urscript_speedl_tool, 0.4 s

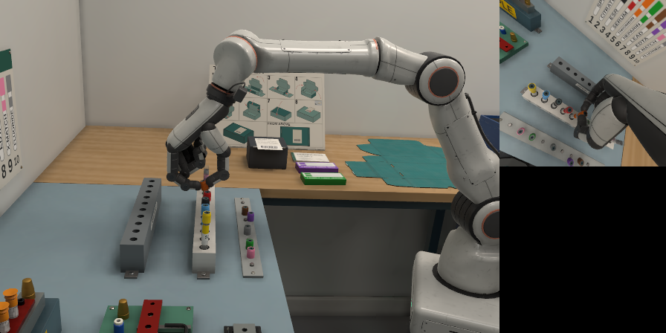R -74 402 989, 26 96 2, -96 26 -7, 1, tips 25 50 154, 26 81 156, 9 64 89, -14 61 80, -31 59 72. Camera 514, 2 33 94, 100 -6 0

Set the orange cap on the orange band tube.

speedl(in_tool([0.004, 0.003, 0.009, 0.00, 0.00, 0.00]), a=5)
rq_move(255)
set_thumb([0.000, 0.000, 0.000])
set_index([0.000, 0.000, 0.000])
set_middle([0.000, 0.000, 0.000])
set_ring([0.000, 0.000, 0.000])
set_little([0.000, 0.000, 0.000])
